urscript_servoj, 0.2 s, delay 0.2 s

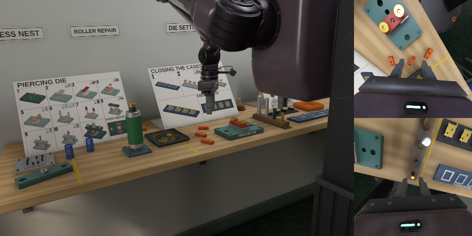R joints 107 64 -119 121 -75 -1 125, 393 -274 96, 0 0 -100, 34 -94 0, 30. L joints 119 13 -129 105 -52 20 -135, 449 53 118, 0 -1 -100, -72 69 0, 48. Torso joints 781. Base. Camera -466 633 399, 87 -41 -28, -44 -90 -5
servoj([1.8743, 1.1192, -2.0764, 2.1112, -1.3044, -0.0130, 2.1806]) # right
rq_move(185) # right
servoj([2.0838, 0.2304, -2.2570, 1.8329, -0.9072, 0.3448, -2.3576]) # left
rq_move(144) # left
set_torso([0.781])
set_base([0.000, 0.000, 0.0000])

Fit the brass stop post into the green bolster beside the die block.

servoj([1.9096, 1.1130, -2.1134, 2.1144, -1.2925, -0.0007, 2.1813]) # right
servoj([2.0090, 0.5113, -2.2122, 1.7660, -1.0948, 0.2889, -2.1423]) # left
set_torso([0.780])
set_base([0.000, 0.000, 0.0001])
